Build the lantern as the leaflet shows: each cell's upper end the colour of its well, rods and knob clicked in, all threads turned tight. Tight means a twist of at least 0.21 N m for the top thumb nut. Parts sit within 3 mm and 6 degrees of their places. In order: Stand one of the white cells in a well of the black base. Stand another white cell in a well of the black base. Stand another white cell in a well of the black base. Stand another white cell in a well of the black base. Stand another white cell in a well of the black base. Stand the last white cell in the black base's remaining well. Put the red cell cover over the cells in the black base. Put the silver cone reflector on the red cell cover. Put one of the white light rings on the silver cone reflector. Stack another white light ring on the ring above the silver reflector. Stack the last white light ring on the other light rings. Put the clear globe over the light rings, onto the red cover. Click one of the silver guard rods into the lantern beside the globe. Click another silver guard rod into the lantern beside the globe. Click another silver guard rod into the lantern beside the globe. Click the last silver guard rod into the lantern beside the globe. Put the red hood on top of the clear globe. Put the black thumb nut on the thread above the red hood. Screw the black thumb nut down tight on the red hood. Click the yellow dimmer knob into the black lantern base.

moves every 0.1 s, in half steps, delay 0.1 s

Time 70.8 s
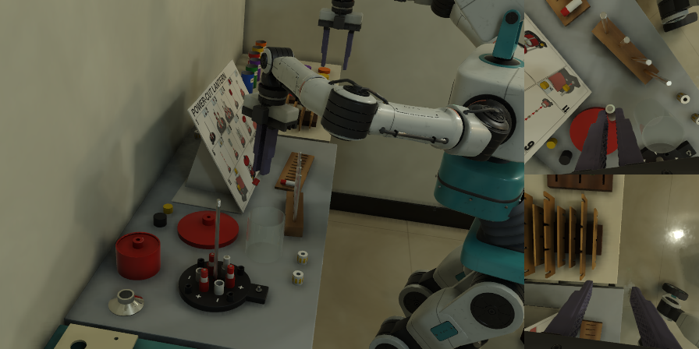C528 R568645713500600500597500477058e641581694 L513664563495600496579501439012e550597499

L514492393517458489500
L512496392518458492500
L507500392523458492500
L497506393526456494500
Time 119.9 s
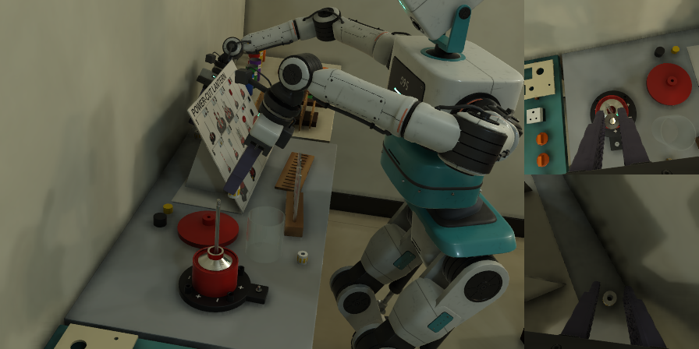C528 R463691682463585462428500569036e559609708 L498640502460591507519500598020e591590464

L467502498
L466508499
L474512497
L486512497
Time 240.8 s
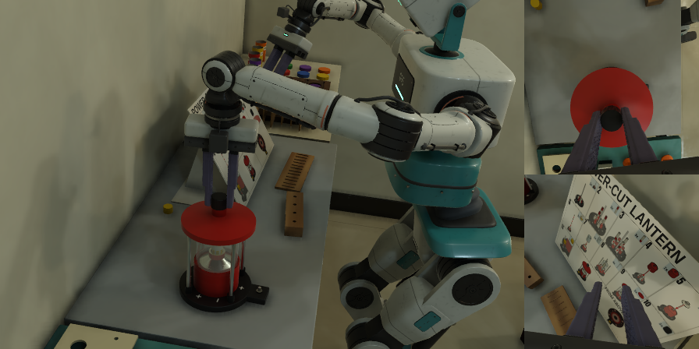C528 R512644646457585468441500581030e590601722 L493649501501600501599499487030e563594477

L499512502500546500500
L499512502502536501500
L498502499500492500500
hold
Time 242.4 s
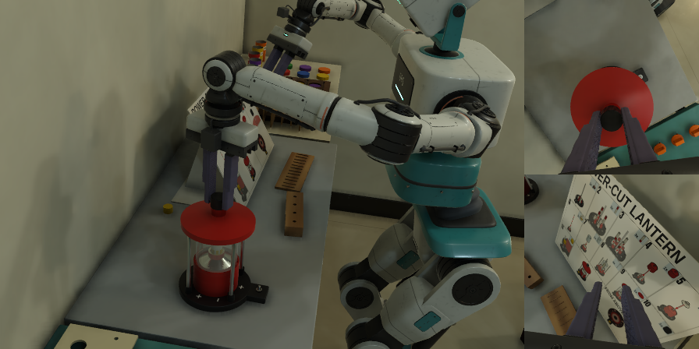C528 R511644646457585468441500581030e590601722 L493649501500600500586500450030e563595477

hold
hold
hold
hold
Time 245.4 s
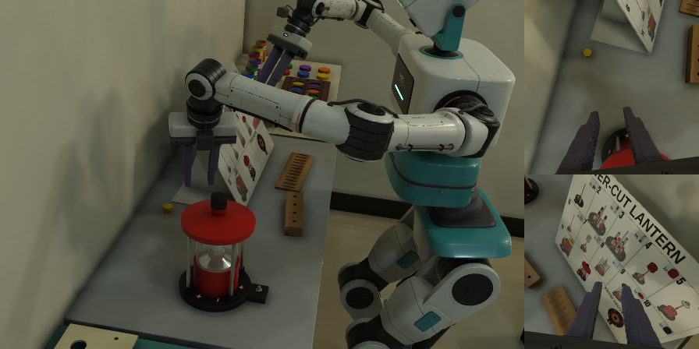C528 R511644646457585468441500581030e590601722 L479657534492595531597500524037e554601485

L451568580530484512500
L451566580520478509500
L452560583510472506500
L452558583501468503500
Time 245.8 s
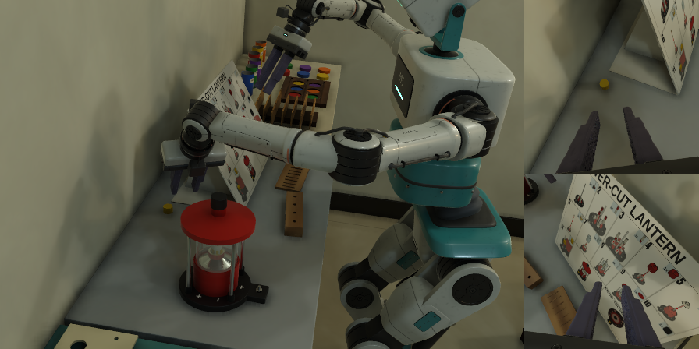C528 R511644646457585468441500581030e590601722 L469671551480584550593500537037e551612488

L453558584497466501500
L455558578497468501500
L467556555497476501500
L480552532497486501500
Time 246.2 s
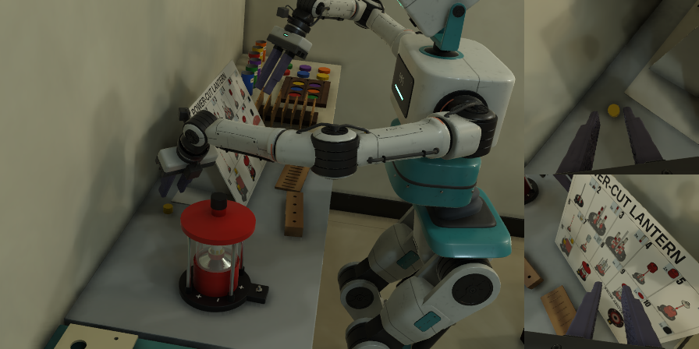C528 R511644646457585469441500581030e590601722 L459684569469584543581500559037e544616502

L490534513499494502500
L496518503499498502500
L498506499
hold
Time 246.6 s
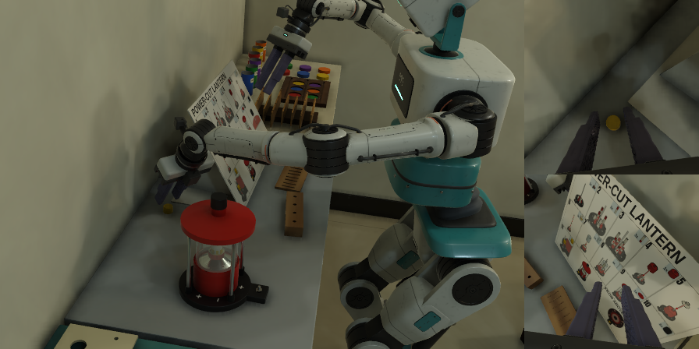C528 R511644646457585468441500581030e590601722 L456692574466585540577500564037e542620508

hold
hold
L500514500500498500500
L500528500501496498500e503506504
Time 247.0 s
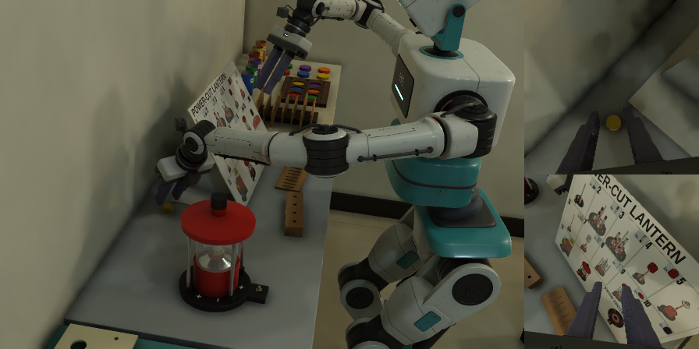C528 R511644646457585468441500581030e590601722 L456693574465585540577501564037e542620508

L500532500501496498500
L500524500500498500463
L502514501
L500504500
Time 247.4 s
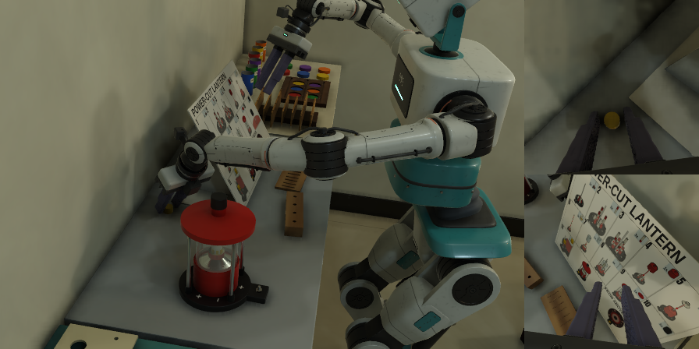C528 R511644646457585468441500581030e590601722 L456699574465585540575500566037e542622509

hold
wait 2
L500498500
L502480497500498500500
L508460490500494500500
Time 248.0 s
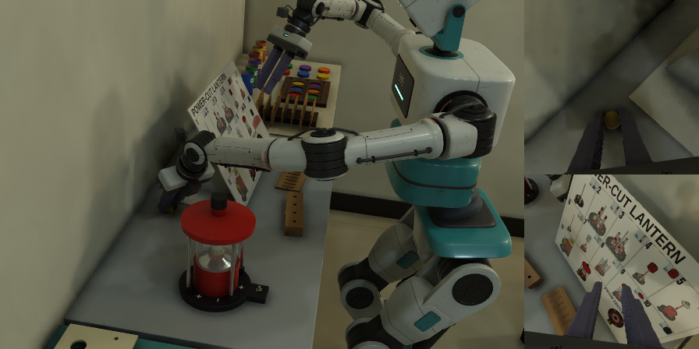C528 R511644646457585468441500581030e590601722 L456699574465585540575500566022e542622509

L523466476500484500500
L537486461500472500500
L552502444500460500500
L564508435501452498500e531470435
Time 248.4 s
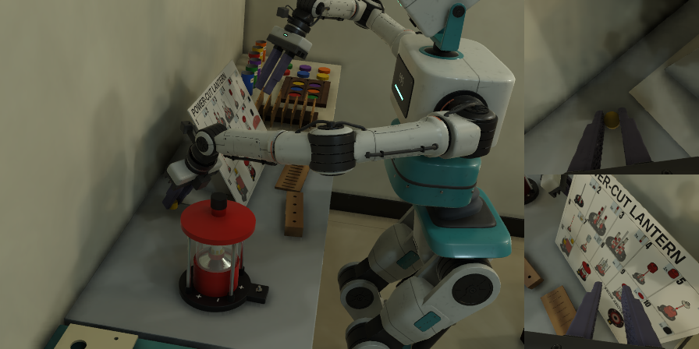C528 R511644646457585468441500581030e590601722 L461693569460585535566501575022e544614500

L567508432502446497500e533488441
L563502432501440498500
L559496435500440500500
L556492437500440500500
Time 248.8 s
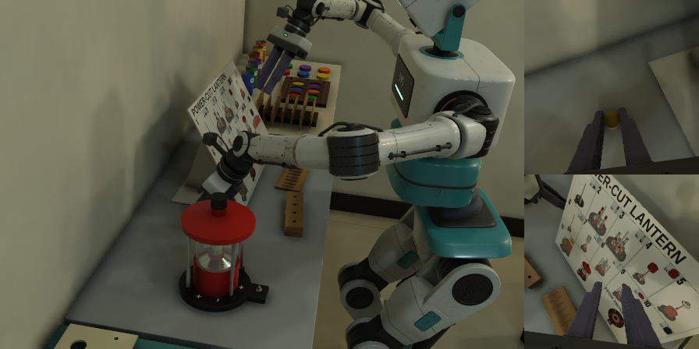C528 R511644646457585468441500581030e590601722 L475694554449585517532500595022e552610487

L556492435499438497500
L562492434499438497500
L572494428498442499500e518496480
L581496424498444499500e522494473
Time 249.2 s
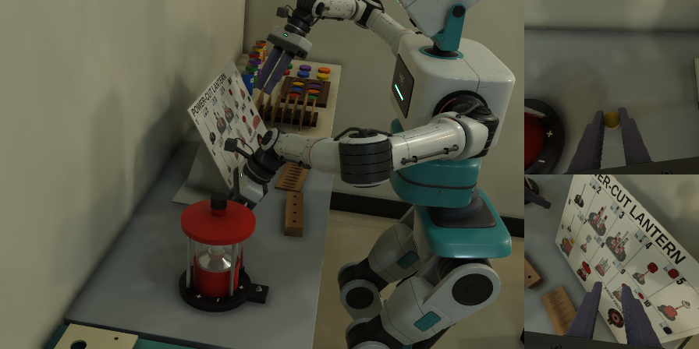C528 R511644646457585468441500581030e590601722 L488692540447585494487499599022e556609481

L585496421499446497500e528500470
L585496421499450497500e532500467
L580498414499454497500e541504463
L567490409498454499500
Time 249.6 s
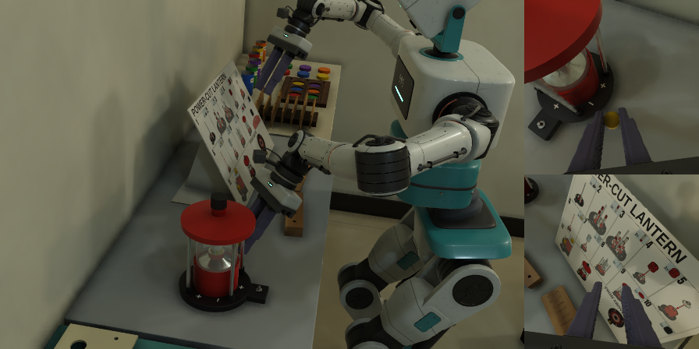C528 R511644646457585468441500581030e590602722 L506691523454585474450499587022e563609474

L554492415499460497500
L539490430499470497500
L523498454498480499500
L511508476498490499500
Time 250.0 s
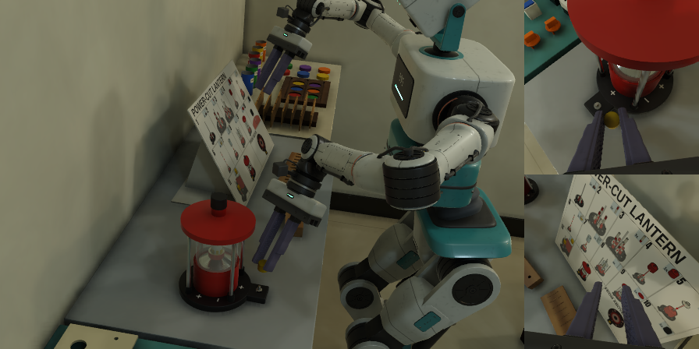C528 R511644646457585468441500581030e590601722 L518689505463585462427499569022e573610466

L505510491
L501506498
hold
hold
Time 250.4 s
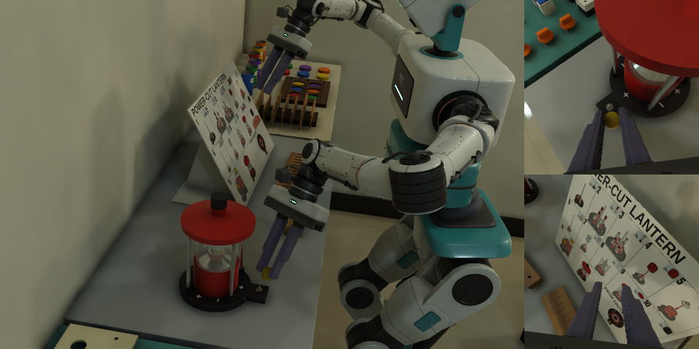C528 R511644646457585468441500581030e590601722 L519690502465585460424500565022e575610465

L490500485
L481502473
L482504471
L487506479
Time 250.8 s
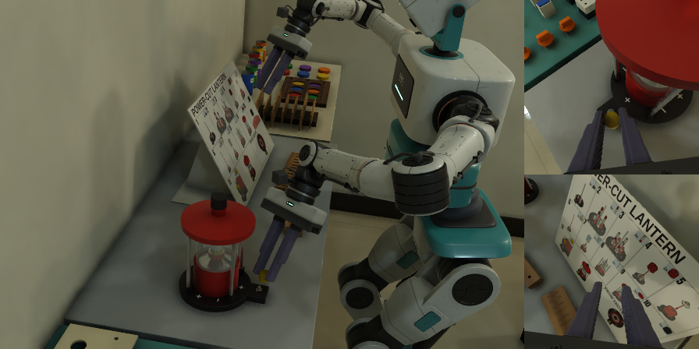C528 R511644646457585468441500581030e590601722 L517691499465585460424500565022e576611464

L492504489
hold
hold
hold
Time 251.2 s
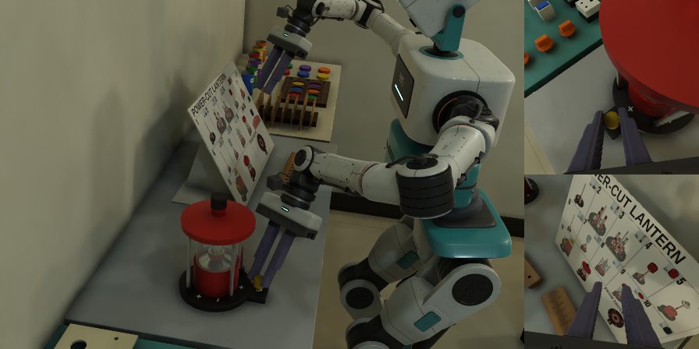C528 R511644646457585468441500581030e590601722 L515691496465585460424500565022e577611463

hold
L500502500
L500506500
L500508500
L500510500
L502512501
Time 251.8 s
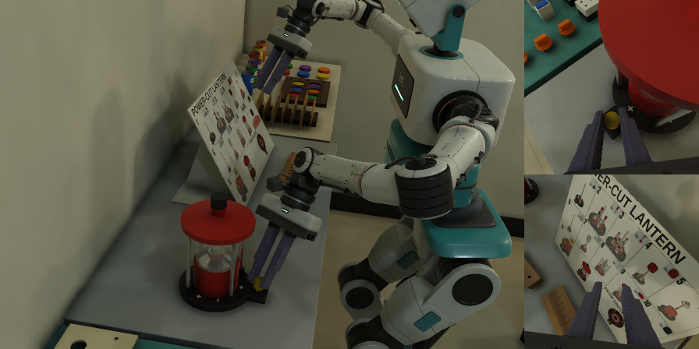C528 R511644646457585468441500581030e590601722 L515692496465585460424500566022e577611463

Le496496503
hold
hold
hold
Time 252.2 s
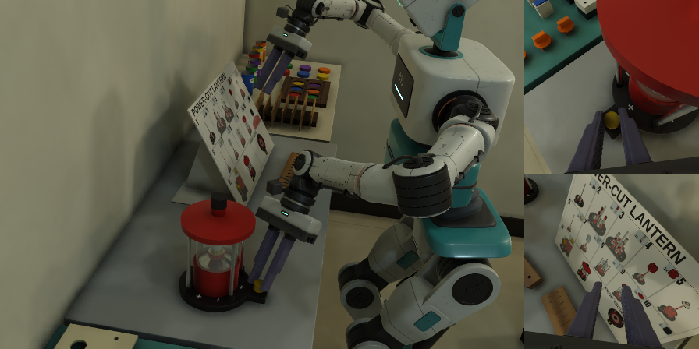C528 R511644646457585468441500581030e590601722 L515694496465585460424500565022e577611463

hold
hold
L500510500
L500520500
L500524500
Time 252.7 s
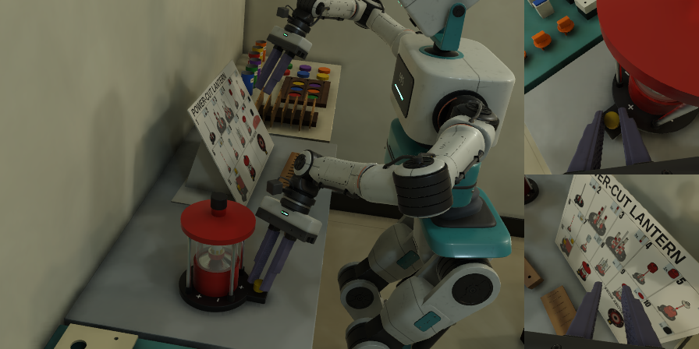C528 R511644646457585468441500581030e590601722 L515694496465585460424500565022e576611464

L500528500
hold
hold
L500518500504500497500
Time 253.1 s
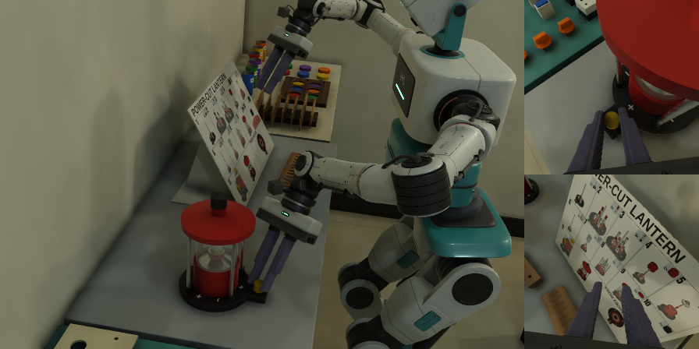C528 R512644646457584468441500581030e590601722 L515694496464584459424500565022e576611464

L500510500
L500504500
L500498500
hold
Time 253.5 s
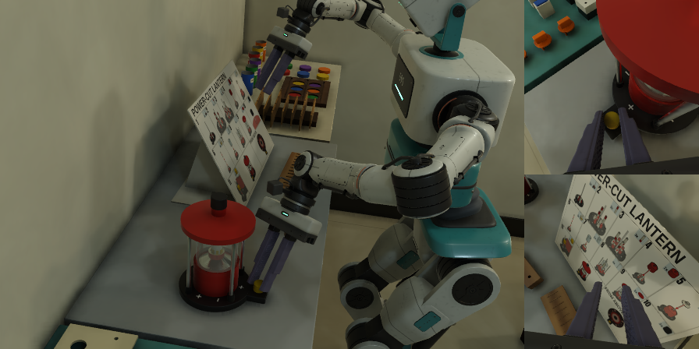C528 R511644646457585468441500581030e590601722 L515694496465584459424500565022e576611464

hold
L500498500500500500510
hold
hold
hold
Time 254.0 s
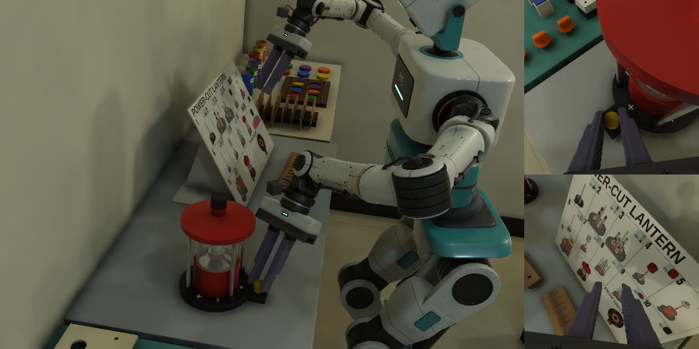C528 R511644646457585468441500581030e590601722 L515694496465585460424500565026e576611464

L502496501
L504480505
L510460508
L523444508
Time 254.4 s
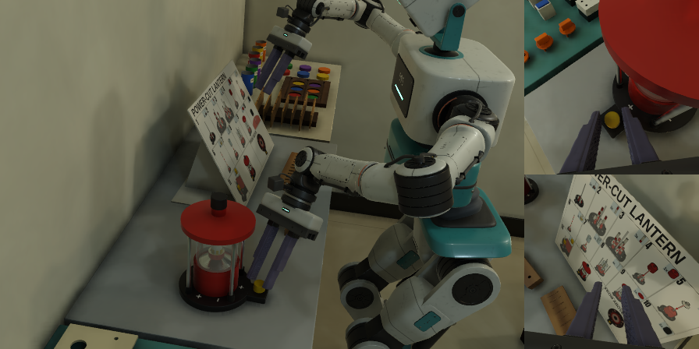C528 R511644646457585468441500581030e590601722 L516691497465585460424500565032e577611463

L535434503
L535440499
L529458498
L517478498
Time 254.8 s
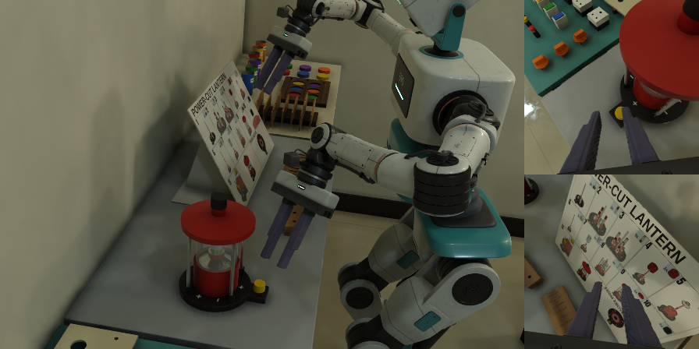C528 R511644646457585468441500581030e590601722 L523678497465585460424499565032e583608460

hold
hold
hold
hold
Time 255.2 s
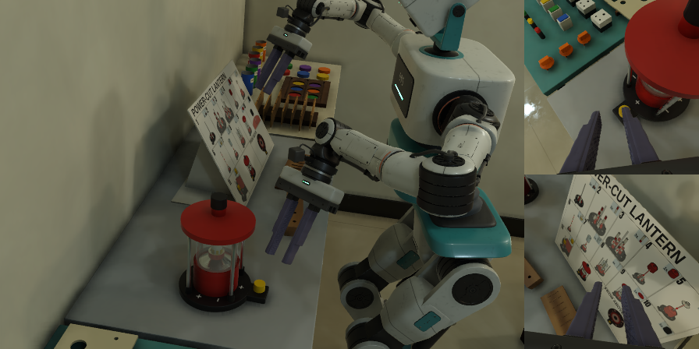C528 R511644646457585468441500581030e590601722 L524676497465585460424500565032e584607460

hold
hold
hold
hold
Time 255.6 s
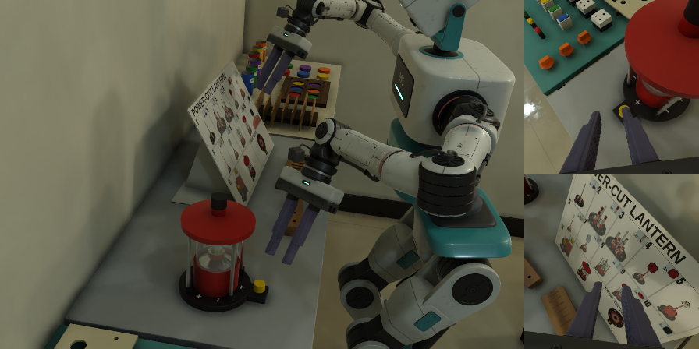C528 R511644646457585468441500581030e590601722 L524676497465585460424500565032e584607460

hold
hold
hold
hold
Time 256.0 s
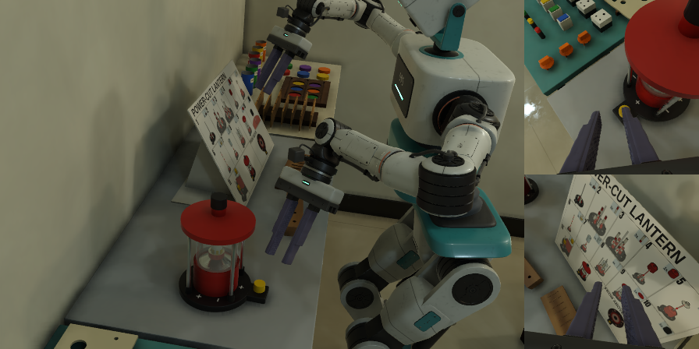C528 R511644646457585468441500581030e590601722 L524676497465585460424500565032e584607460

done
